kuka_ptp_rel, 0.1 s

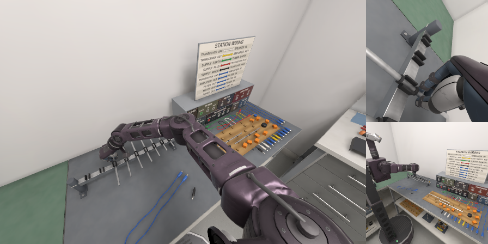R joints 78 8 -100 64 94 -36 -37, 570 111 929, 24 -2 -97, 10 100 0, 4, tips 12 29 105, 21 44 106, 5 48 105, -9 35 48, -18 34 44. Torso joints 736. Base. Head -28 42. Camera 126 -40 1464, 65 -35 -67, -47 -88 0

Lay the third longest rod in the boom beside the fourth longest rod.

GRIP(8.5)
SET_thumb({thumb_x 0.0, thumb_y -2.4, thumb_z 0.2})
SET_index({index_x 0.1, index_y 2.2, index_z 0.1})
SET_middle({middle_x 0.1, middle_y 2.0, middle_z 0.3})
